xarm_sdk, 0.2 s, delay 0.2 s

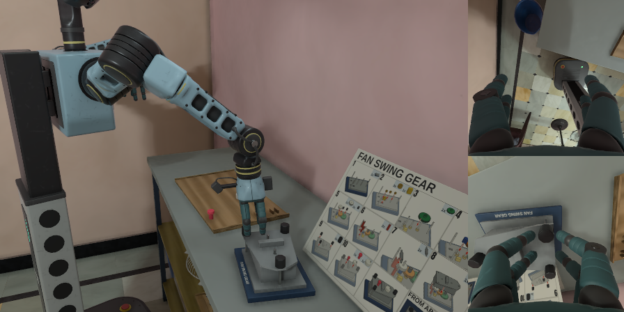R 278 -580 98, 8 -4 -100, 52 85 0, 30, tips 19 -23 131, 19 23 131, -19 23 131, -19 -23 131. L 342 334 297, 0 0 -100, 0 -100 0, 112, tips 19 66 131, 19 -66 131, -19 -66 131, -19 66 131. Base. Camera -240 -1246 555, 54 78 -31, 82 -57 -1
right.set_servo_cartesian([277.8, -579.8, 97.5, 179.8, 4.9, 148.6])
right.set_gripper_position(227)
right.move_thumb(18.8, -23.2, 130.7)
right.move_index(18.6, 22.8, 130.9)
right.move_middle(-18.6, 22.9, 131.2)
right.move_ring(-18.6, -22.6, 131.2)
left.set_servo_cartesian([342.1, 333.8, 297.4, 180.0, 0.1, 0.0])
left.set_gripper_position(850)
left.move_thumb(18.6, 66.1, 131.1)
left.move_index(18.6, -66.0, 131.1)
left.move_middle(-18.6, -66.0, 131.1)
left.move_ring(-18.6, 66.1, 131.0)
base.move(0.0, 0.0, 0.0)

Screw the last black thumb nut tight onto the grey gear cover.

right.set_servo_cartesian([280.4, -564.9, 98.1, 179.9, 4.9, 196.9])
right.set_gripper_position(230)
right.move_thumb(18.9, -23.2, 130.7)
right.move_index(18.6, 22.8, 131.5)
right.move_middle(-18.6, 22.0, 130.4)
right.move_ring(-18.6, -22.1, 130.5)
left.set_servo_cartesian([342.0, 333.9, 297.5, 179.9, 0.1, 0.0])
